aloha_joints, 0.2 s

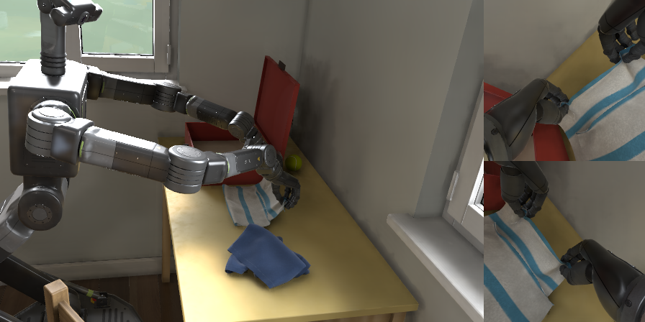R joints 84 20 -92 60 65 -44 30, 686 -83 60, 5 1 -100, 94 35 5, 0, tips 16 51 120, 22 61 127, 3 55 125, -13 51 122, -28 53 109. L joints 80 17 -84 60 49 -53 44, 692 81 60, 5 0 -100, -99 14 -5, 0, tips 16 -51 120, 22 -62 127, 4 -54 125, -13 -51 122, -27 -53 109. Torso joints 247. Base. Camera 225 -1331 818, 22 88 -43, 97 -21 8
[1.392, 0.297, -1.458, 1.039, 0.863, -0.922, 0.776, 0.00, 0.016, -0.051, 0.120, 0.022, -0.062, 0.127, 0.004, -0.054, 0.125, -0.013, -0.051, 0.122, -0.027, -0.053, 0.109, 1.468, 0.344, -1.610, 1.042, 1.136, -0.760, 0.522, 0.00, 0.016, 0.051, 0.120, 0.022, 0.061, 0.127, 0.003, 0.055, 0.125, -0.013, 0.051, 0.122, -0.028, 0.053, 0.109, 0.247, 0.000, 0.000, 0.000]

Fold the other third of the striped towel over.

[1.388, 0.351, -1.456, 1.163, 0.815, -0.954, 0.850, 0.00, 0.017, -0.060, 0.116, 0.020, -0.044, 0.120, 0.004, -0.050, 0.123, -0.013, -0.051, 0.122, -0.027, -0.053, 0.109, 1.475, 0.404, -1.615, 1.171, 1.053, -0.772, 0.637, 0.00, 0.018, 0.061, 0.115, 0.020, 0.044, 0.121, 0.004, 0.050, 0.122, -0.013, 0.051, 0.122, -0.028, 0.053, 0.109, 0.247, 0.000, 0.000, 0.000]
